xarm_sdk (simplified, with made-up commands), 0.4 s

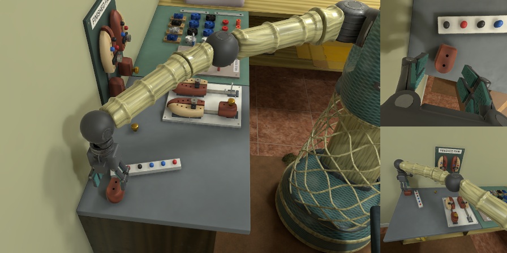R 1019 -482 91, 0 0 -100, -56 83 0, 72. Base. Camera 1328 98 953, -53 -46 -71, -66 75 2
arm.set_servo_cartesian([1018.7, -482.2, 90.7, 179.8, 0.0, -146.1])
arm.set_gripper_position(543)
base.move(0.0, 0.0, 0.0)

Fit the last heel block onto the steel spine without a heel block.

arm.set_servo_cartesian([1017.7, -480.6, 75.7, 179.8, -0.2, -146.1])
